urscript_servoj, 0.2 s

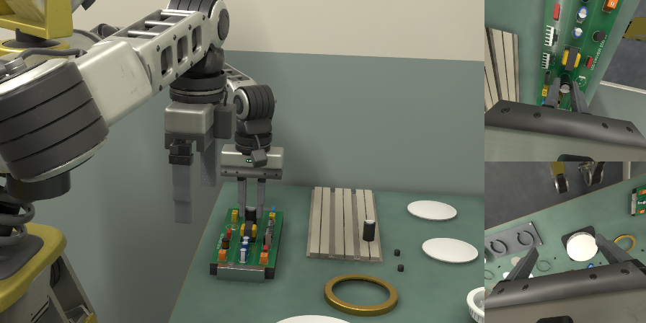R joints 112 45 -86 126 -66 96 -97, 313 -137 1070, 0 0 -100, 0 100 0, 110. L joints 34 79 -49 131 73 -85 143, 302 310 860, 0 0 -100, -100 -8 0, 21. Torso joints 398. Base. Camera 527 -961 1411, -18 93 -33, 98 20 2
servoj([1.9613, 0.7824, -1.5062, 2.1907, -1.1455, 1.6812, -1.7000]) # right
rq_move(0) # right
servoj([0.5918, 1.3861, -0.8628, 2.2850, 1.2812, -1.4779, 2.5041]) # left
rq_move(207) # left
set_torso([0.398])
set_base([0.000, 0.000, 0.0000])

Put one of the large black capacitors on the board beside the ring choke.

servoj([0.5896, 1.3868, -0.8637, 2.2813, 1.2790, -1.4738, 2.5007]) # left
rq_move(255) # left
set_base([0.000, 0.000, -0.0004])
